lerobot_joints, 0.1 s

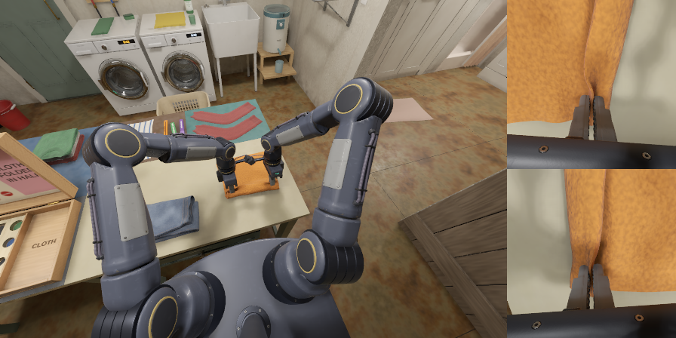R joints 13 45 13 104 -39 50 -61, 412 -214 852, -21 1 -98, 98 0 -21, 4. L joints -13 65 22 87 -38 58 -33, 425 -35 853, -20 0 -98, -98 0 20, 5. Torso joints 554. Base. Head -16 56. Camera 42 -21 1556, 54 -16 -83, -28 -96 0
{"right_j1.pos": 13.0, "right_j2.pos": 45.3, "right_j3.pos": 12.6, "right_j4.pos": 104.5, "right_j5.pos": -38.9, "right_j6.pos": 50.3, "right_j7.pos": -60.5, "right_grip.pos": 4, "left_j1.pos": -12.7, "left_j2.pos": 64.7, "left_j3.pos": 21.7, "left_j4.pos": 87.0, "left_j5.pos": -38.5, "left_j6.pos": 58.1, "left_j7.pos": -33.3, "left_grip.pos": 4, "t1.pos": 553.8, "forward.pos": 0.0, "left.pos": 0.0, "turn_left.pos": 0.0, "pan.pos": -16.2, "tilt.pos": 55.6}

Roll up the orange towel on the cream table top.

{"right_j1.pos": 12.7, "right_j2.pos": 44.8, "right_j3.pos": 12.2, "right_j4.pos": 105.4, "right_j5.pos": -39.7, "right_j6.pos": 48.7, "right_j7.pos": -59.8, "right_grip.pos": 0, "left_j1.pos": -13.0, "left_j2.pos": 64.5, "left_j3.pos": 21.3, "left_j4.pos": 87.5, "left_j5.pos": -39.2, "left_j6.pos": 57.1, "left_j7.pos": -32.8, "left_grip.pos": 0, "t1.pos": 553.8, "forward.pos": -0.1, "left.pos": 0.2, "turn_left.pos": 0.0, "pan.pos": -16.2, "tilt.pos": 55.6}
